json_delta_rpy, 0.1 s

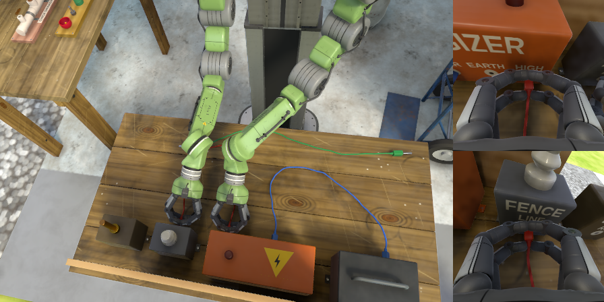R 660 -236 54, 83 -15 -54, -1 -97 26, 0, tips 18 -5 132, 18 5 132, -18 10 130, -18 -10 130. L 661 -83 55, 83 -4 -56, -1 -100 5, 0, tips 18 4 131, 18 -5 132, -18 -9 129, -18 11 129. Base. Camera 845 59 1041, -40 -18 -90, -17 98 -12

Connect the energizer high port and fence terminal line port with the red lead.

{"right": {"position": {"x": 2.2, "y": -0.2, "z": 0.2}}, "left": {"position": {"x": 2.0, "y": 0.1, "z": 0.8}}}
